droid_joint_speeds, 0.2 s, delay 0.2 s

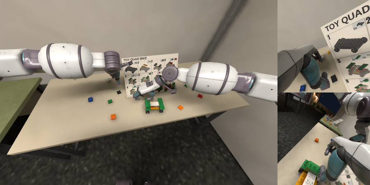R joints 107 43 -98 110 111 -42 -51, 582 21 87, -2 16 -99, -20 97 16, 27, tips 24 24 136, 25 88 135, 9 55 93. L joints 116 52 -101 119 46 -89 107, 704 230 136, 1 0 -100, -81 -58 -1, 26, tips 24 -26 133, 25 -90 135, 9 -55 93. Torso joints 423. Base. Head 6 51. Camera 216 8 611, 63 7 -77, 11 -99 0

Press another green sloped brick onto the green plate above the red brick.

[0.00, 0.00, 0.00, 0.00, 0.00, 0.00, 0.01, 0.79, 0.000, 0.004, -0.006, 0.000, 0.000, 0.000, 0.000, 0.000, 0.000, 0.00, 0.00, 0.00, 0.00, 0.00, 0.00, 0.00, 0.78, 0.000, 0.000, 0.000, 0.000, 0.000, 0.000, 0.000, 0.000, 0.000, 0.000, 0.000, 0.000, 0.00, 0.00, 0.00]
